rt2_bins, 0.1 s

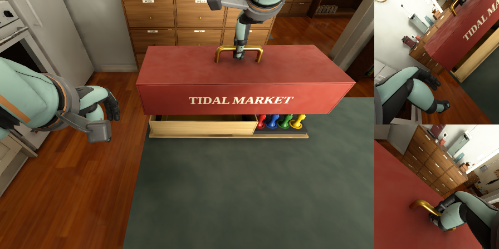R 658 -119 210, -1 0 -100, 99 -17 -1, 0, tips 12 38 102, 18 42 105, 4 37 103. L 480 146 157, 8 -1 -100, -100 1 -8, 35, tips 13 -15 104, 18 -63 106, 4 -63 106. Base. Head 0 28. Camera 268 -1 401, 66 0 -75, 0 -100 0

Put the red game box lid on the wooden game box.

0 128 128 126 128 128 128 255 128 128 128 128 128 128 128 128 128 128 128 128 128 128 128 143 128 128 128 128 128 128 128 128 128 128 128 128 128 128
